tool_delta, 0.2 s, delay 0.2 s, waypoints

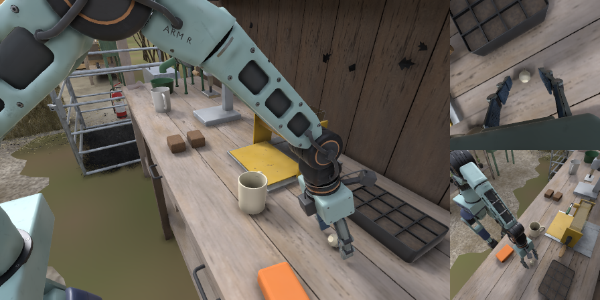R 246 459 375, 35 93 8, 23 0 -97, 72. Camera 492, -1 51 86, 100 2 0

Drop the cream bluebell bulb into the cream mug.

R500500506500500500500
